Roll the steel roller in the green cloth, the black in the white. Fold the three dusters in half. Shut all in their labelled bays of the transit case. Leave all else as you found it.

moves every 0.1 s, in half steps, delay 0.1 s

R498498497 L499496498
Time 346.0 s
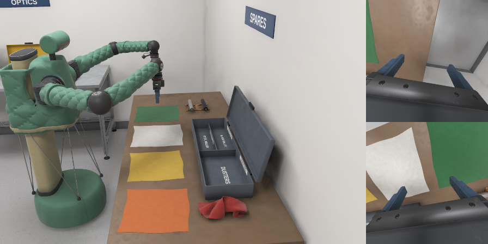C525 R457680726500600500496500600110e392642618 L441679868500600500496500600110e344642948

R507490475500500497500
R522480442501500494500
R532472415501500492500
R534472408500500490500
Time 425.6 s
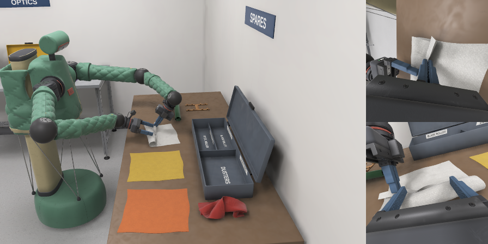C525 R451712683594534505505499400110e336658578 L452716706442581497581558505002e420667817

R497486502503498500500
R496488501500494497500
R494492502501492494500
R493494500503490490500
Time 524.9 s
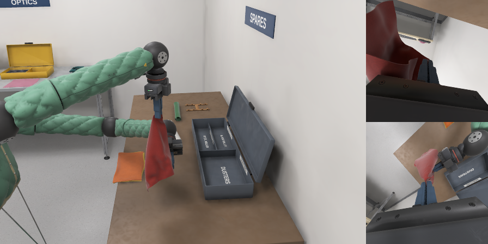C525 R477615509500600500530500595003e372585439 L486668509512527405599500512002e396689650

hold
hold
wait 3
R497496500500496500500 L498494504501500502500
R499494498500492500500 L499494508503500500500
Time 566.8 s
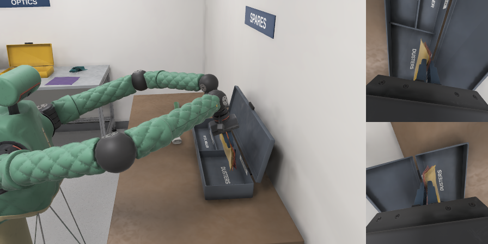C525 R548667547531595502405531493005e446615450 L545667602531595501595469506006e434634685

hold
hold
R500500497 L500500500
R503502498 L503502498
R510508497500500497500 L510508497500500497500
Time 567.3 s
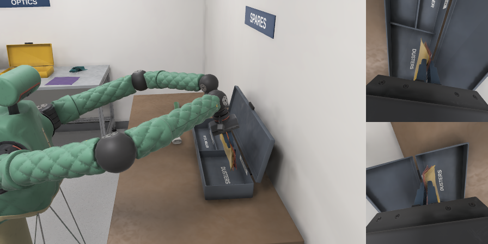C525 R548667547531595502405531493005e446616451 L545667602531595501595469506006e434634685

R516514495 L516514495
R525524494499500496500 L524524495501500494500
R530528493501500494500 L530528493501500494500
R531530495501500494500 L532530494501500494500
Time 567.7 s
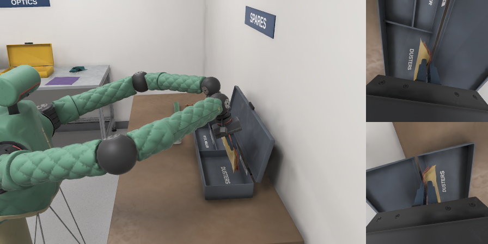C525 R552671547533594502406533493005e448618451 L549671602533594502594467506006e435636683

R530530493501500494500 L530530493501500494500
R526534495501500494500e518530524 L525534494501500494500
R522538496500500493500 L522538496500500493500
R513538498 L513538498e514524482
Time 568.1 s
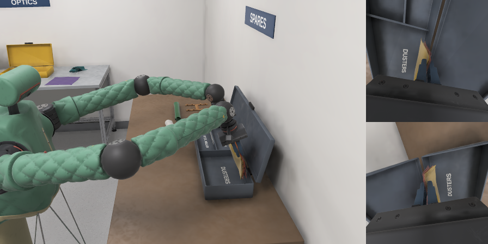C525 R560679546537593503407537493005e450623453 L556679600537593502593463506006e438641680

R508544497499500496500 L507542500499500496500
R500544497501500494500 L499542498499500496500
R492542499 L492544499500500497500
R477536499 L479536498
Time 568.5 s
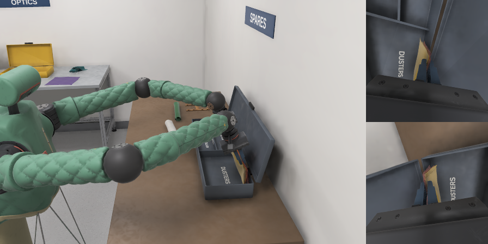C525 R561688545540592503409540493005e451626452 L558688600540592502592460506006e438644681

R467528499e502516496 L467528499
R459528498 L460528500
R459528498500500503500 L459530498
R462532498 L462532498500500503500
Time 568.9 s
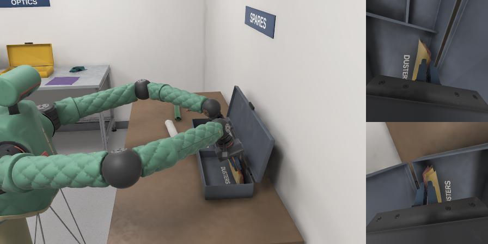C525 R556695545541591503409541493005e450628448 L552695600541591502591459506006e436647685

R466534498501500504500 L466532498499500506500
R464536499501500504500 L465534496e501520502
R465534496501500504500 L464534499501500504500e500516503
R463532497499500506500 L462532498501500504500
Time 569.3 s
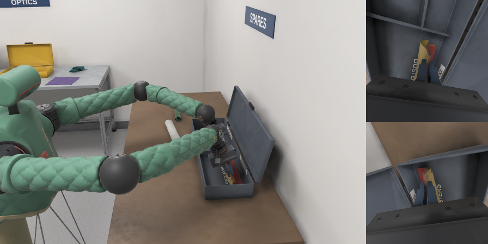C525 R549703545539592503408539493005e449630445 L545703600539592502592461506006e434650689

R462530498 L463532500499500506500
R463532500500500503500e506516505 L464532499
R464532499501500504500 L464532499501500504500
R466530498499500506500 L466532498499500506500
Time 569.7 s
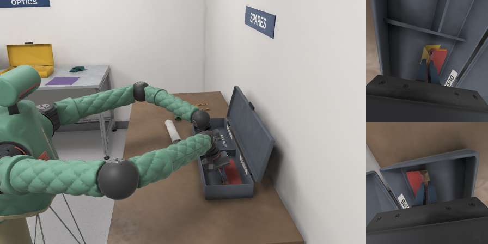C525 R541710545536593503407537493005e448632442 L538710600536593502593464506006e432653692

R469528498499500506500 L469528498499500506500
R474524499499500506500 L474524499499500506500
R479518498499500506500 L479518498501500504500
R486512498501500504500 L486510498501500504500
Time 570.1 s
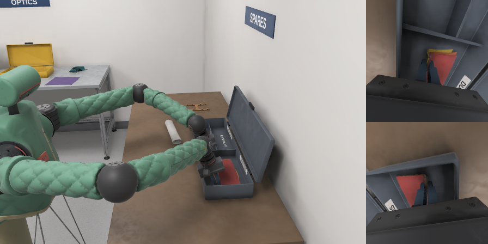C525 R535717544533594502406533493005e448634441 L532717599533594501594467506006e431656695

R490506500 L489506498
R494502499
L494504499
hold
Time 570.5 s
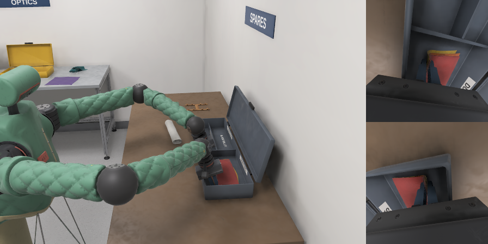C525 R534719544532595503405532493005e448635440 L530718599533595502594467506006e431657695

hold
hold
hold
hold
R498498501
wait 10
R503492500498500501513 L500498500500500503512
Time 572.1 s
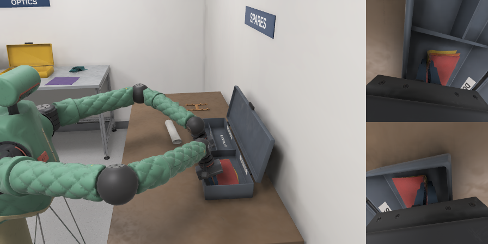C525 R534719544532595503405532493005e448636440 L530718599533595502594467506006e431657695

R507490500498500501523 L506496501500500503522
R507490500 L507496500
R506494498 L506496498500500503500
L503492498
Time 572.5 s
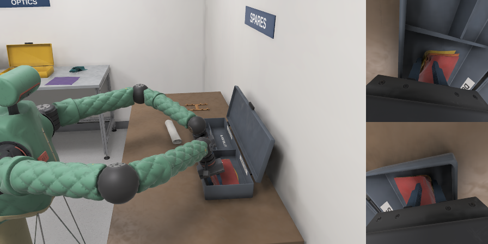C525 R535718545531595502405531493028e448635441 L532718599531595502595469506028e431657694

hold
R497492500 L497492500
R496488501 L494488499e507500490
R493480500 L493480500e507494490
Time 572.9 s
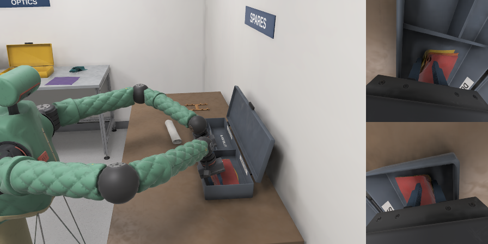C525 R536717545531595502405531493028e448635441 L532717599531595502595469506028e431657694

R492472499 L492470499
R490462497501500502500 L489462498
R489456498e500490507 L489454498500500503500
R490448500500500503500e500484510 L492448499501500504500
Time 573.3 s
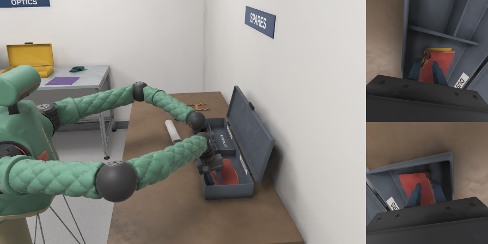C525 R534711544530595502405530493028e447633440 L530711599531595501595469506028e431654695

R491442502501500504500e502484513 L492444499499500506500
R493442500499500506500 L492442499499500506500
R493442498499500506500 L493442500499500506500
R493448500499500506500 L494448499501500504500
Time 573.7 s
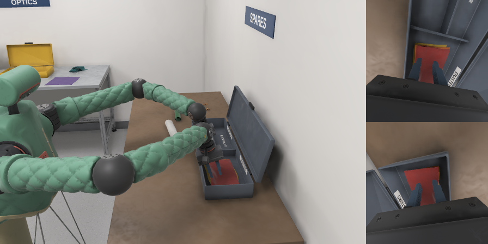C525 R533699545527596502404527493028e446626440 L529699599527596501596473506028e431648694

R494454499501500504500 L494454499501500504500e510484483
R494468499500500503500 L494468499e508490487
R496478498 L497476500e509494486
R497488500 Le509504488
